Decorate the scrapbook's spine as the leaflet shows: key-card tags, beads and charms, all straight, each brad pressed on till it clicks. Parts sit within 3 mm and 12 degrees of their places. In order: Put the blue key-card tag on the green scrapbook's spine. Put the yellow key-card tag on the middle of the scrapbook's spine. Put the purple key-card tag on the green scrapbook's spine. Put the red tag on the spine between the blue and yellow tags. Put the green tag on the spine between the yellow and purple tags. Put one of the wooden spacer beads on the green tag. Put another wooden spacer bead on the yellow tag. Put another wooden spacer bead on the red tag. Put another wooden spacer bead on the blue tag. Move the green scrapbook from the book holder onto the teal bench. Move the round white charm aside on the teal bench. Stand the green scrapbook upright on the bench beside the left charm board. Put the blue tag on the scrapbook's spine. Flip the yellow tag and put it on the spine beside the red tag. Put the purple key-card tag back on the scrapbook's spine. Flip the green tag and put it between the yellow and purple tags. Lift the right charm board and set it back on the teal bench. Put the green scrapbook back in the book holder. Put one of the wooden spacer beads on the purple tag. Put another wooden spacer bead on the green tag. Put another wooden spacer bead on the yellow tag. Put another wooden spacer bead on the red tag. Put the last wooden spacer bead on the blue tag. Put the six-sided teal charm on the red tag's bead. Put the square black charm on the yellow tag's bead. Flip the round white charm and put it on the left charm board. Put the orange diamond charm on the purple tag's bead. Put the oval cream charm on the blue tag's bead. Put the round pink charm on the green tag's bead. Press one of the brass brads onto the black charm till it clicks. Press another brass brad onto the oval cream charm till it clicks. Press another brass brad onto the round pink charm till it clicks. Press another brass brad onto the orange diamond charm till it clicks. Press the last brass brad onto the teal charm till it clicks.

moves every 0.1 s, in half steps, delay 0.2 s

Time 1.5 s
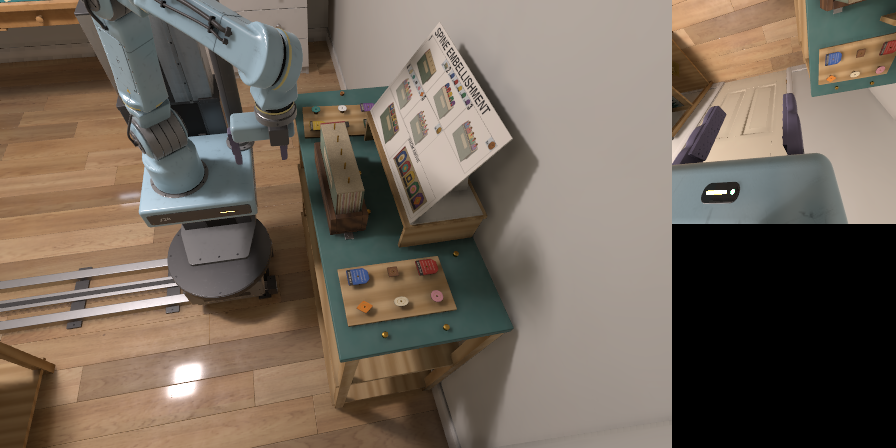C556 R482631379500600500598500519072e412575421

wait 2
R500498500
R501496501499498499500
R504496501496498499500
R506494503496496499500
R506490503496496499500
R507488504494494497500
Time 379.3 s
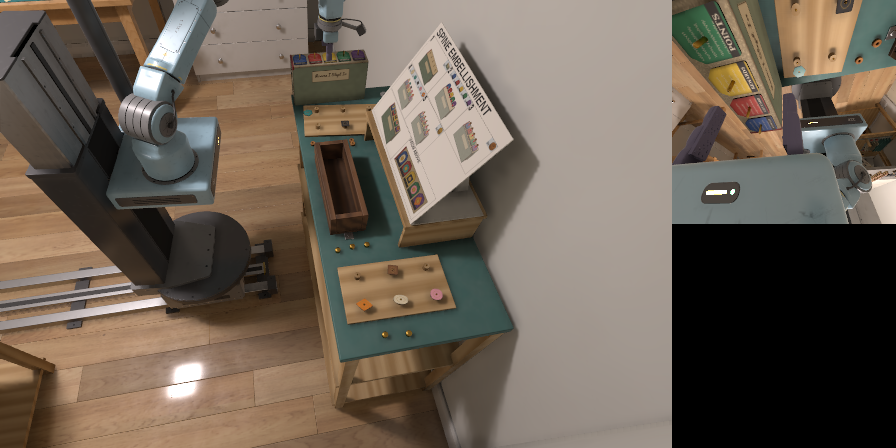C556 R503670521500600499520499402072e422621528

R503506514
hold
hold
R501514499500502500500
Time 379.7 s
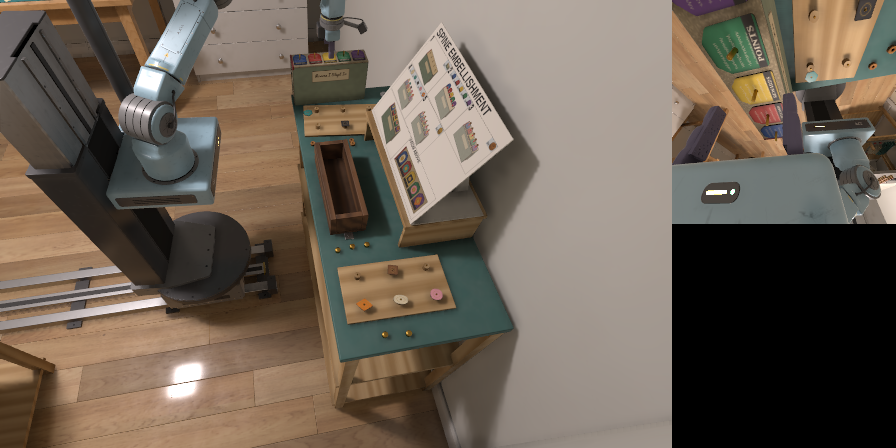C556 R504672527500600500520500402072e422624529

R504526498
R504530498
R501528499
R500526500
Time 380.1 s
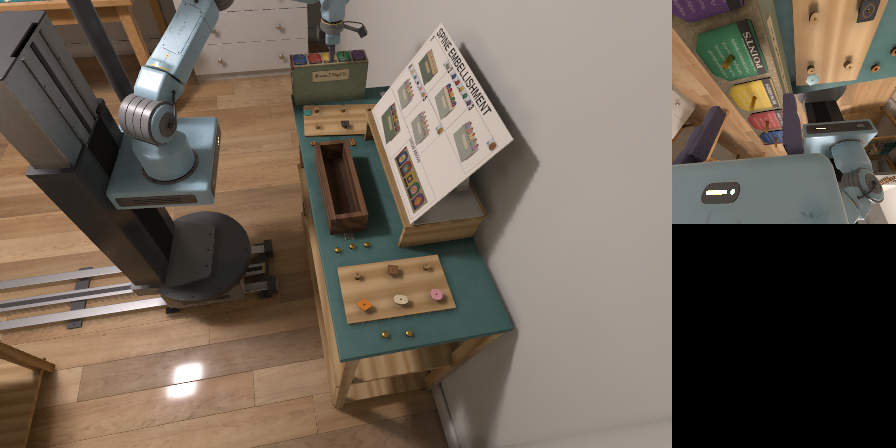C556 R505676527500600500519500402072e423625530

R500524500
R500528500
R500532500e503524511
R500530500
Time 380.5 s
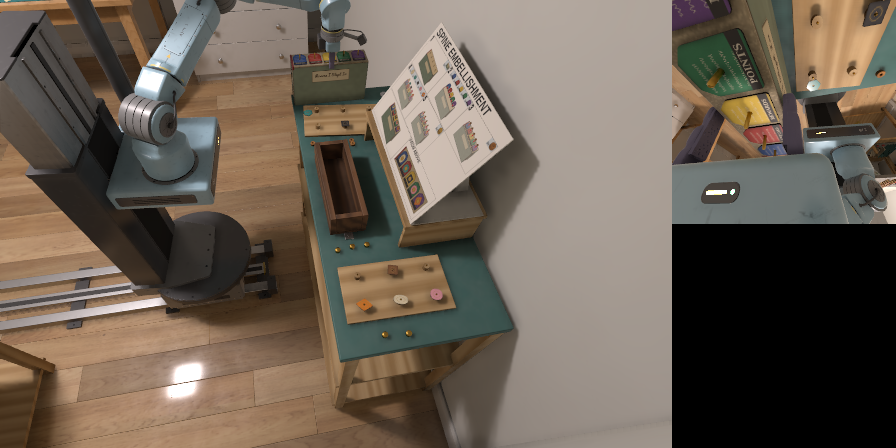C556 R505681526500600500519500402072e423628531

R500524500
R499514501
R499506504
hold
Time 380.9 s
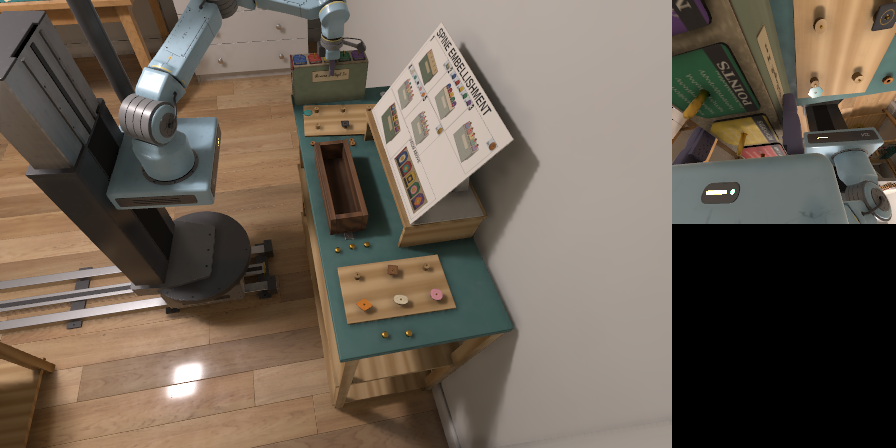C556 R505687526500600500519500402072e423632533

hold
R500500500500502500460
R500500500500502500460
R500500500500500500460
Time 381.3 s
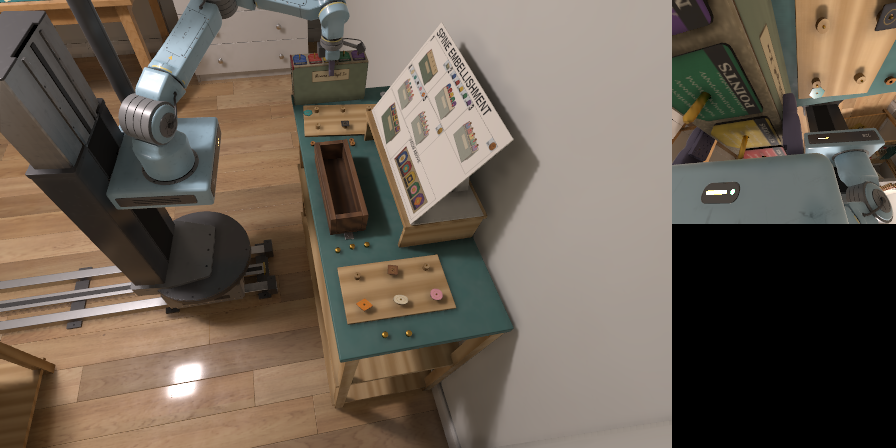C556 R505688527500600500519500402072e423633534

R501500499500500500490
R501500499500500500490
R501500499500500500490
hold
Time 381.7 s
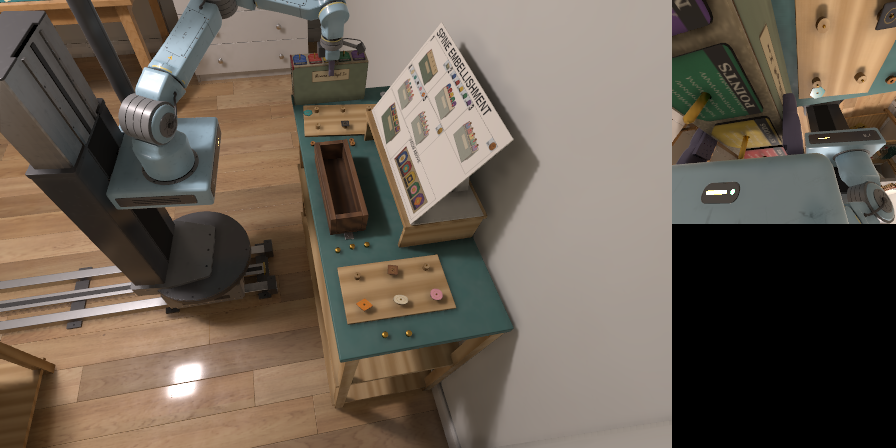C556 R505688527500600500519500402068e423633534

hold
R501498499
R501492499
R501482499
R500468500
R499460501
R499456499
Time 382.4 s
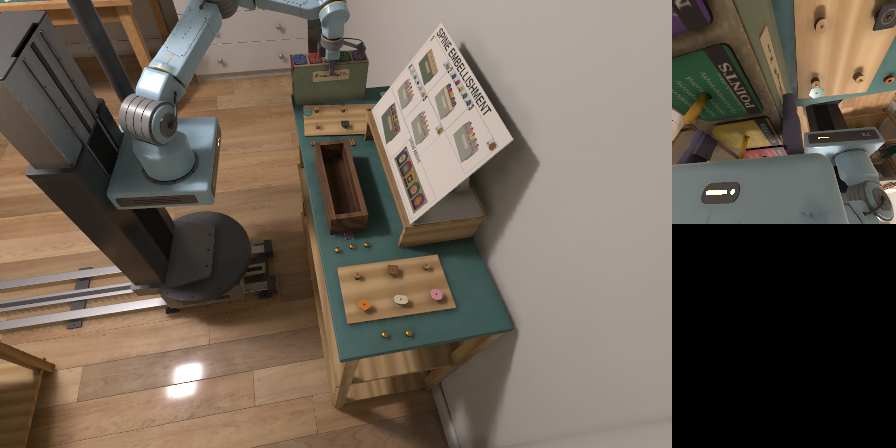C556 R505687527500600499518499402068e423632533

R500462500
R500478500504500501500
hold
hold
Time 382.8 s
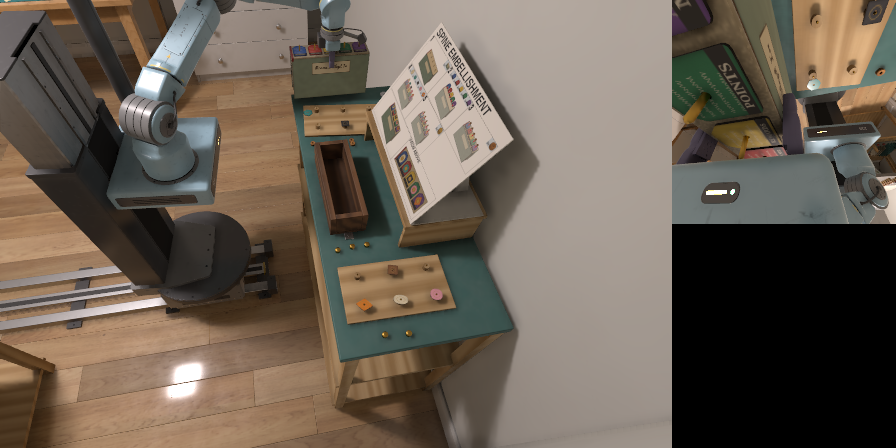C556 R505679527501600499518499402068e423628531

R494478495503504500500
R489462485503510500500
R483448471503518500500e487474491
R478446456501524501500e483470489
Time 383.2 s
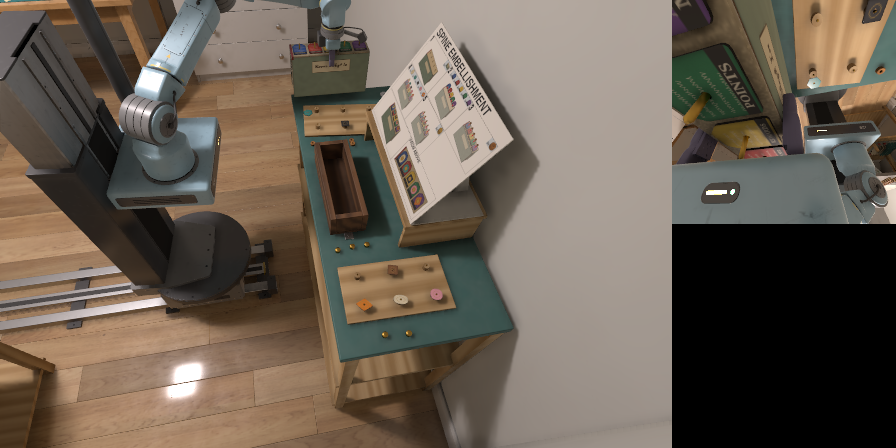C556 R504678526500600500517500402068e423626530

R476458437501530501500e484470488
R477470419503536500500e487472488
R478482415501536499500e490476488
R475484418500536500500e494478486
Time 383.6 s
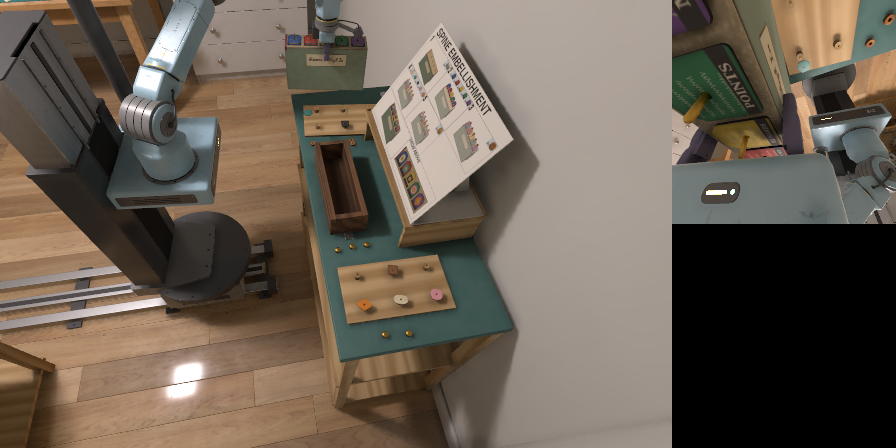C556 R500668517500600500500500400068e419621529

R474484416501536501500e499480486
R478482415503536500500e504482484
R481484417503536500500e508482483
R482484416503538500500e515484481
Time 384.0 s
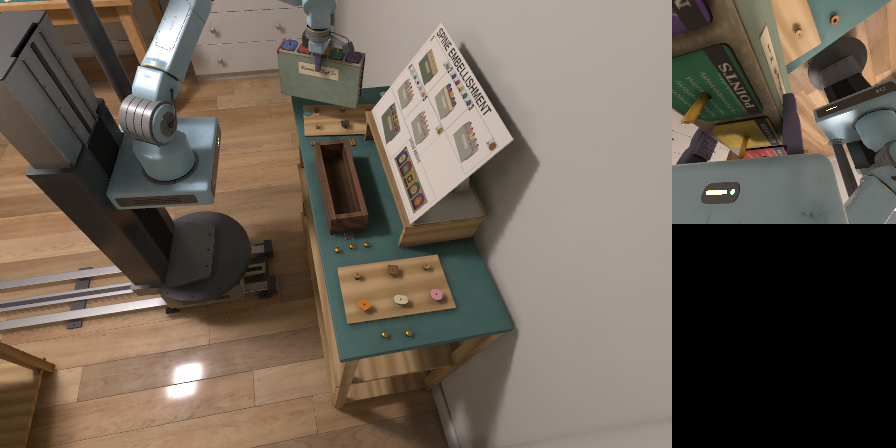C556 R495666498500600500472500404068e418617526

R491486418501536499500e522486479
R496488421500534500500e527488476
R501490419500536500500e534490472
R505490423503536500500
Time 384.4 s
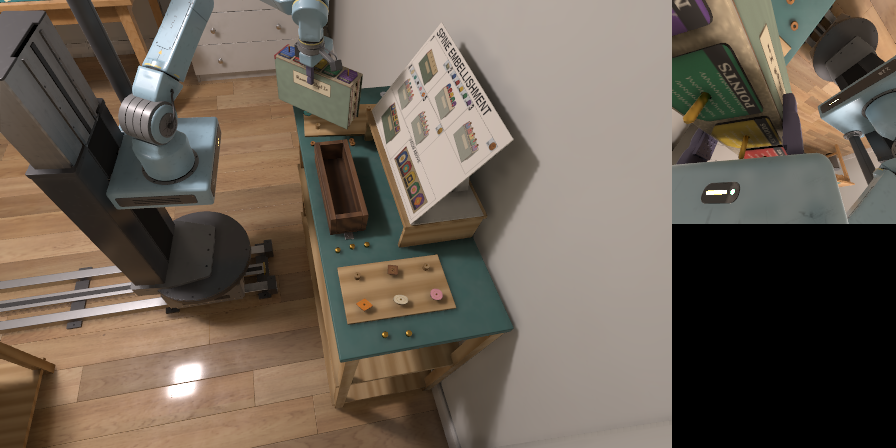C556 R491664480500600500446500416068e422614523

R511492426501536499500
R516492426501536499500
R521494427501536499500
R521494427501536499500
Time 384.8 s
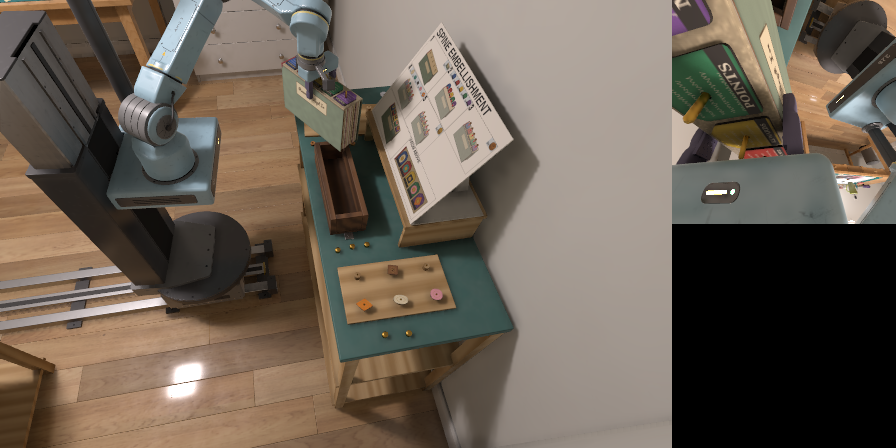C556 R492663462499600500425499434068e431613516

R519496426500534497500e549506461
R521496424501534496500
R521496427501530493500
R518498427498524490500
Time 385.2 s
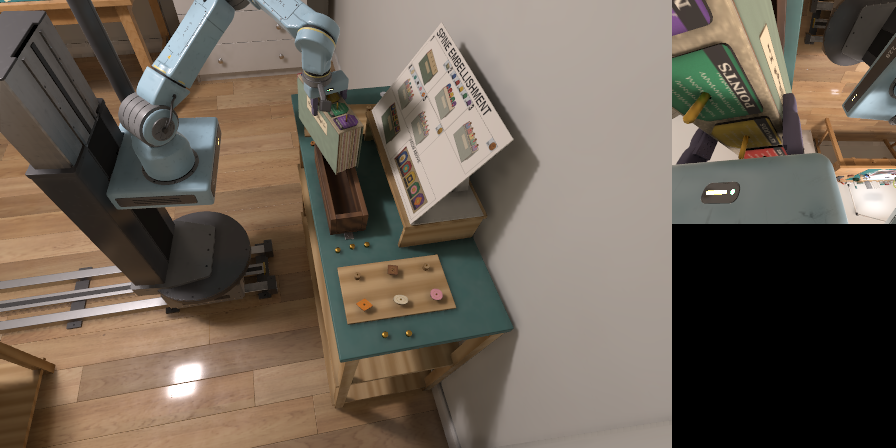C556 R497663446499600500409499458068e442613506

R517500434497518489500
R517500443498512487500
R512498454498508490500
R507498471498506493500e517512491
